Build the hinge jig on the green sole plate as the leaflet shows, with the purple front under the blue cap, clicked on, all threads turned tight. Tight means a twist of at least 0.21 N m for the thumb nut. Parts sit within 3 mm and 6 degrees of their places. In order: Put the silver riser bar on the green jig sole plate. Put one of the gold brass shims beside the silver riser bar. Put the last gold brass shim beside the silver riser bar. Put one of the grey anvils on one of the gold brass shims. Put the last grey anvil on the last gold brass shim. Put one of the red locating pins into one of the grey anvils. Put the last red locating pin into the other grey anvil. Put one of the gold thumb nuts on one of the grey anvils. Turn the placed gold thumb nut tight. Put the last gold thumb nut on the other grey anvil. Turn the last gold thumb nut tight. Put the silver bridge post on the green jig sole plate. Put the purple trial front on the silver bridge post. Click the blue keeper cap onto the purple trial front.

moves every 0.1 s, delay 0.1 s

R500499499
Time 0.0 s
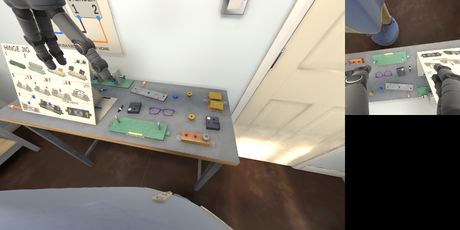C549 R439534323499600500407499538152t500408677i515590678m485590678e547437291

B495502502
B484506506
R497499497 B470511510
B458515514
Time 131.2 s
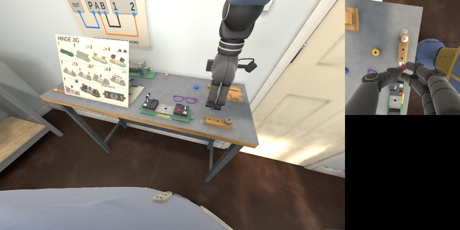C549 R536574332501600498481498402000t500490676i515516678m485506676e617441268

R449500510498477499500e457495527
R450500509498478500500t500505498i500491496e456496524
R450499510498477500500e454496522
R450499510499477499500e452497520
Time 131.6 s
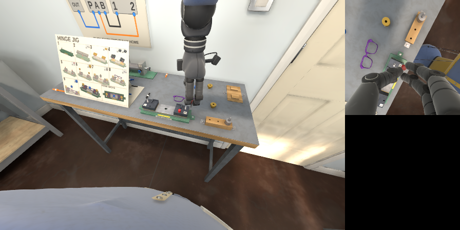C549 R515575336503600496516495401000t500490676i515515678m485506676e597438280

R449499511499478499500e451499517
R449500511499478499500e449499514
R450500510499477499500e448499511
R450499510499477499500e447500508
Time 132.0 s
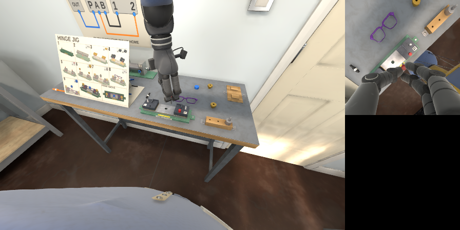C549 R494575341508600495548492413000t500490676i515515678m485506676e574436287

R451501509499479499500e448502506
R458507508500482499500
R468512506500485499500
R482516504500492500500
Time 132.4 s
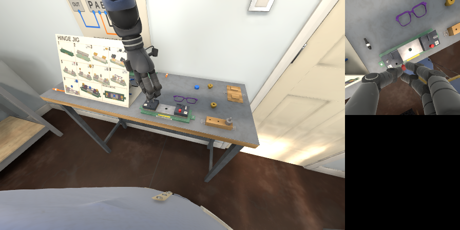C549 R475576346512599496572489431000t500490676i515515678m485506676e551436290

R494516501501497501500e500512517
R500509499e508509514
hold
R499499498
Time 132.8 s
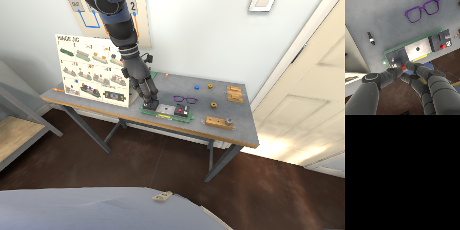C549 R472582346511599497575490435000t500490676i515515678m485506676e547441295

hold
hold
hold
R501499499
R501499499
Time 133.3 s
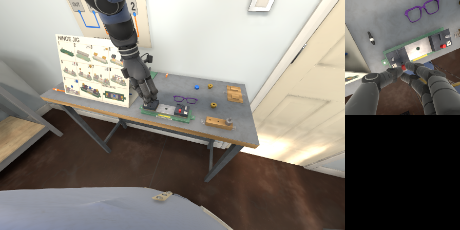C549 R472582346511599497575490435000t500490676i515515678m485506676e547441295

hold
hold
R499500499
R499502499501500501500
R499502499501499501500
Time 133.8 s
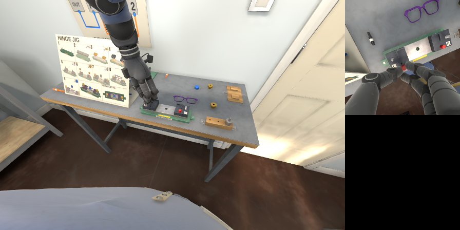C549 R472582346511599498575490435000t500490676i515515678m485506676e547441295

R499502499501499501500
hold
hold
hold
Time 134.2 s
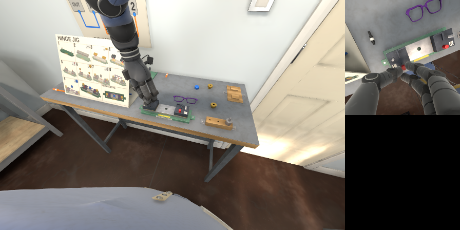C549 R472584346510600499576492435000t500490676i515515678m485506676e549441296

R500499499500500501500
hold
R500499499501500501500
hold
R500498499500500501500
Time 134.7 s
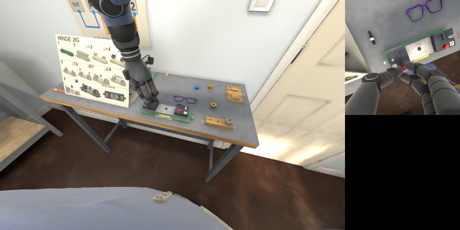C549 R472584346508600499576493435000t500490676i515515678m485506676e550441296

R500499499500500501500
R500500500
R500502499
R499504499
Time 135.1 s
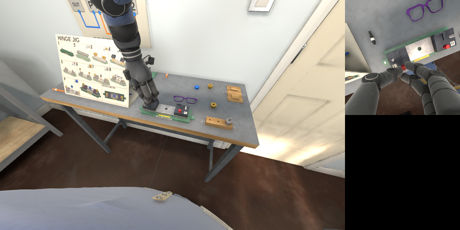C549 R472584346507600500576494435000t500490676i515515678m485506676e551441296

R499504499
hold
R500500499
hold
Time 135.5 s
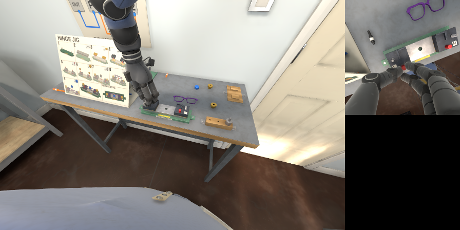C549 R472585346507600500576494435000t500490676i515515678m485506676e551442297

hold
R499502500
R499505500
R499506499
R499505499
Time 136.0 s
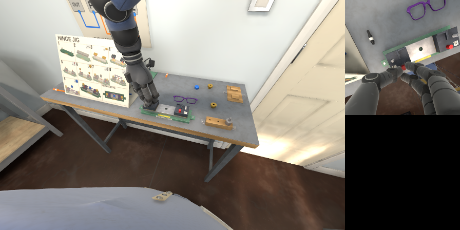C549 R472587346507600500576494435000t500490676i515515678m485506676e551443298

R499505499
R499504499
R499502499
hold
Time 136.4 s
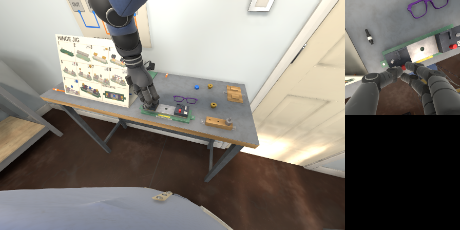C549 R472589346507600500576494435000t500490676i515515678m485506676e550444300

hold
hold
Rt500502499i500495498
Rt500501500i500499500
Rt500498500i500501500m500502500
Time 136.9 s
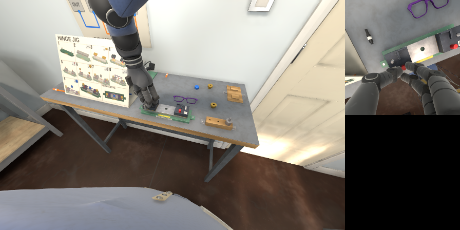C549 R472589346507600500576494435000t500490676i515516678m485506676e550444300

Rt500497500i500503500m500503500
Rt500496500i500504500m500505500
Rt500492500i500506500m500509501
Rt500491500m500509501
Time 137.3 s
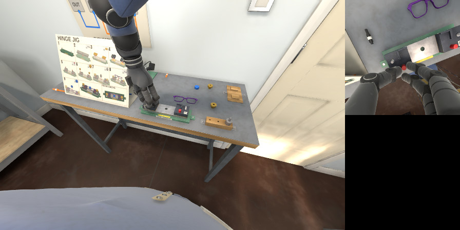C549 R472589346507600500576494435004t500487676i515519678m485509676e550444300

Rt500490501i500501500
Ri500497500m500504501
Rt500495501i500496500m500503501
Rt500496501m500502501
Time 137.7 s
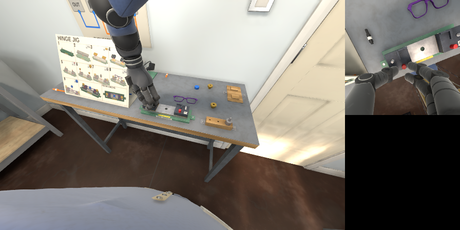C549 R472589346507600500576494435017t500479676i515521678m485517677e550444300

Rt500497501
R499499499
R499498499t500498501
R500498500t500499501
Rt500501500
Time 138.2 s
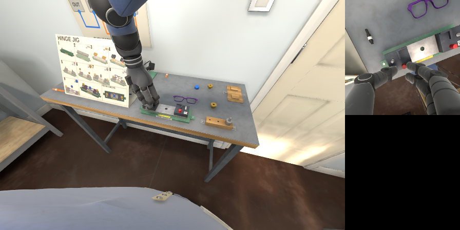C549 R472589346507600500576494435019t500476677i515519678m485518678e551444300

Rt500503500
R499499499t500503499
hold
Rt500502500
R500497499t500496500i500505500m500505500
R500489499t500488500i500513500m500513500
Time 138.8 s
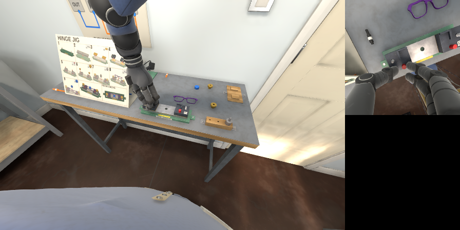C549 R472589346507600500576494435016t500479676i515519678m485518678e551444300

R503479499500499500500e506490488
R515475501500493501500e515485481
R530477503500487501500m500504500
R543485504500483501500
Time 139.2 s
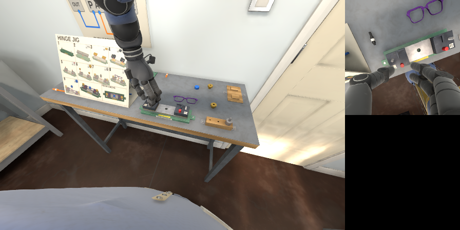C549 R475582347507600500579495439039t500468677i515530678m485530678e554440294

R551494505500480501500
R553499505499478501500
R553498506499477501500e532492482
R553498506499478500500
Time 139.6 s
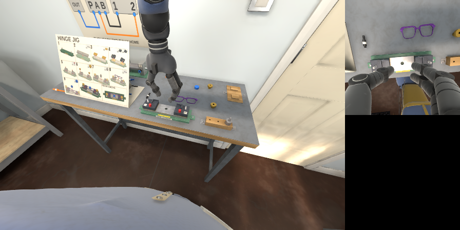C549 R495578349504600501593496464041t500467676i515531678m485531678e569435286

R553498505500478500500
R552499506499478501500e544505492
R553498506499478500500e548510495
R553499507499478500500e550513497
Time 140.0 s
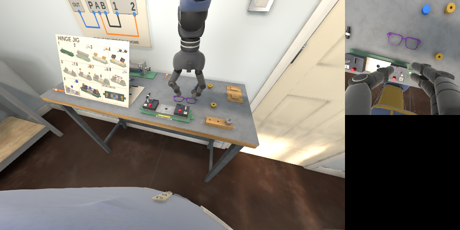C549 R519578351502600502600498497041t500467676i515531678m485531678e585433279

R551499506499478500500e551517498
R550502506499478500500e546518498
R546506505499480499500e534514497
R532514504499486499500e530519507
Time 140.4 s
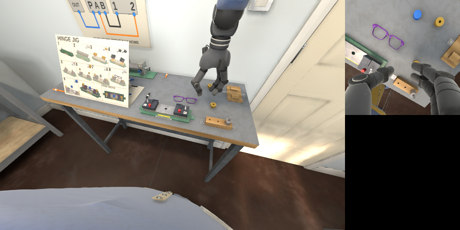C549 R542578354500600501595500530041t500467676i515532678m485531678e607440277

R518523502500492499500e524523516
R508525501500496499500
R502519500
R498510499
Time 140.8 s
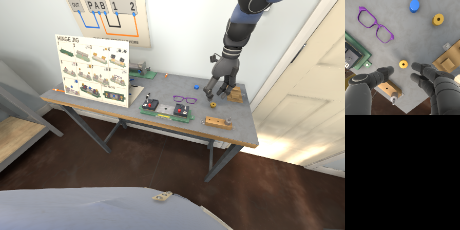C549 R552587355500600500590500544041t500467676i515532678m485531678e617448281

hold
hold
hold
hold
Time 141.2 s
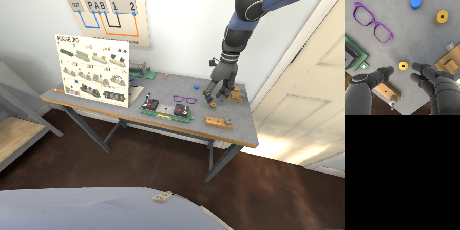C549 R552590355500600500590500544041t500467676i515532678m485531678e617449282

hold
hold
R498499500
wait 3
R499507499500499500500
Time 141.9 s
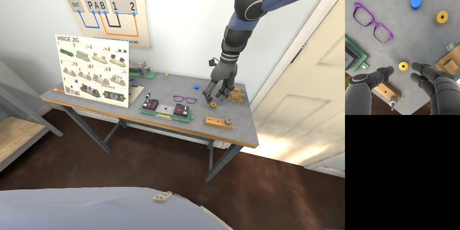C549 R552590356500600500590500544041t500467676i515532678m485531678e617449283

R498514499500499501500
R498515499
R499512500
R499510499500500500500
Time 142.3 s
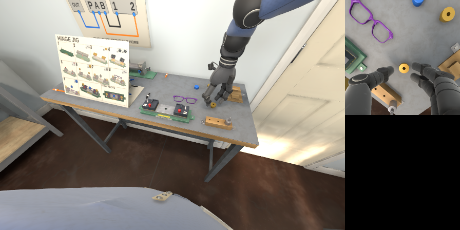C549 R552595355499600500589501545041t500467676i515532678m485531678e618452285

R499508499
R499504500
hold
hold
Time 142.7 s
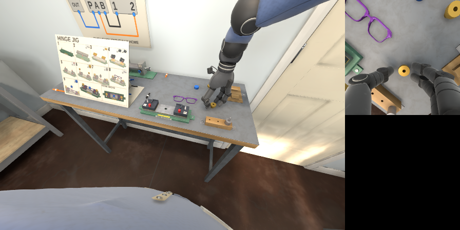C549 R552599355499600500589501545041t500467676i515532678m485531678e619454288

hold
Rt500505500i500495500m500495500
hold
Ri500495500m500495500
Rt500505500i500495500m500495500
Rt500505500i500495500m500495500
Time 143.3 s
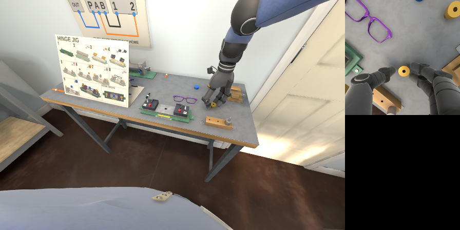C549 R552599355499600500589501545032t500472676i515527678m485527678e619454288

Ri500495500m500495500
Rt500505500i500495500m500495500
Rt500505500i500495500m500495500
Rt500499500i500495500m500499500
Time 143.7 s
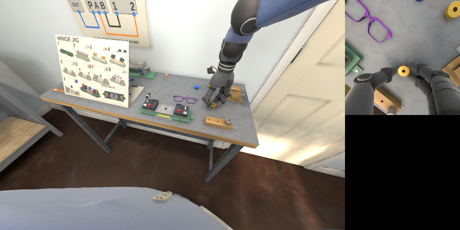C549 R552599355499600500589501545023t500477676i515522678m485522678e619454288

Rt500503499i500497499m500496499
Rt500508496i500494497m500493497
Rt500509497i500495498
Rm500495498
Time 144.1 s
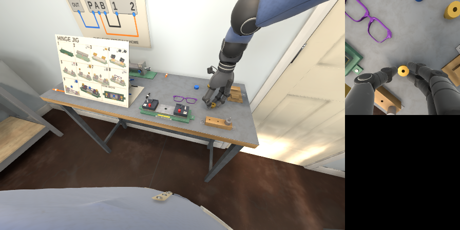C549 R552599355499600500589501545020t500477677i515520678m485521678e619454288

Rt500508497i500494498m500494498
R499497499
R499493499
R499488499
